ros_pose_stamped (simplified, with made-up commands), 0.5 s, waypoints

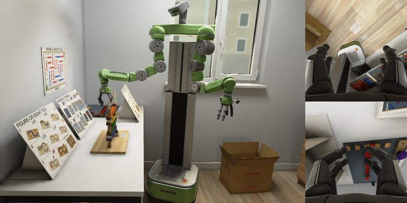R 235 -586 900, -14 -3 -99, 27 -96 -1, 43, tips 18 -29 147, 18 29 147, -18 29 147, -18 -29 147. L 246 397 904, 0 0 -100, 91 -41 0, 126, tips 18 74 147, 18 -74 147, -18 -74 147, -18 74 147. Base. Camera 1908 348 1350, -93 -29 -22, -30 95 4
right_pose: {position: {x: 0.2351, y: -0.5862, z: 0.9004}, orientation: {x: 0.988, y: 0.135, z: -0.072, w: 0.003}}
right_gripper: {position: 0.0425}
right_thumb: {thumb_x: 0.0182, thumb_y: -0.0290, thumb_z: 0.1465}
right_index: {index_x: 0.0184, index_y: 0.0295, index_z: 0.1466}
right_middle: {middle_x: -0.0184, middle_y: 0.0292, middle_z: 0.1470}
right_ring: {ring_x: -0.0184, ring_y: -0.0295, ring_z: 0.1470}
left_pose: {position: {x: 0.2458, y: 0.3968, z: 0.9042}, orientation: {x: -0.838, y: -0.545, z: 0.000, w: 0.000}}
left_gripper: {position: 0.1261}
left_thumb: {thumb_x: 0.0184, thumb_y: 0.0740, thumb_z: 0.1466}
left_index: {index_x: 0.0184, index_y: -0.0741, index_z: 0.1465}
left_middle: {middle_x: -0.0184, middle_y: -0.0741, middle_z: 0.1465}
left_ring: {ring_x: -0.0184, ring_y: 0.0741, ring_z: 0.1465}
base: {forward: 0.0000, left: 0.0000, turn_left: 0.000}

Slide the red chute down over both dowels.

right_pose: {position: {x: 0.0729, y: -0.7030, z: 0.8632}, orientation: {x: 0.985, y: 0.173, z: 0.001, w: -0.003}}
right_gripper: {position: 0.0424}
right_thumb: {thumb_x: 0.0182, thumb_y: -0.0291, thumb_z: 0.1465}
right_index: {index_x: 0.0184, index_y: 0.0299, index_z: 0.1465}
right_middle: {middle_x: -0.0184, middle_y: 0.0298, middle_z: 0.1471}
right_ring: {ring_x: -0.0184, ring_y: -0.0300, ring_z: 0.1470}
left_pose: {position: {x: 0.2451, y: 0.3962, z: 0.9046}, orientation: {x: -0.838, y: -0.545, z: 0.000, w: 0.001}}
base: {forward: -0.0001, left: 0.0001, turn_left: 0.000}
